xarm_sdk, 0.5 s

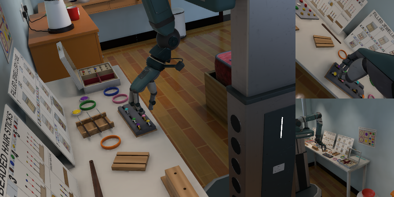R 14 398 83, 0 0 -100, -7 100 0, 16, tips 15 31 124, 24 62 126, 6 62 125. Base. Camera -891 607 615, 86 -21 -47, -30 -94 -14
arm.set_servo_cartesian([13.7, 398.4, 83.3, -180.0, -0.2, -175.8])
arm.set_gripper_position(140)
arm.move_thumb(14.9, 31.4, 124.5)
arm.move_index(23.8, 62.4, 125.6)
arm.move_middle(6.1, 62.1, 125.1)
base.move(0.0, 0.0, 0.0)

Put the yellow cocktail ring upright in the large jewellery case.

arm.set_servo_cartesian([13.4, 396.8, 46.7, -180.0, -0.2, -175.8])
arm.move_thumb(15.0, 31.4, 124.5)
arm.move_middle(6.1, 61.9, 125.4)
base.move(0.3, 0.0, 0.0)
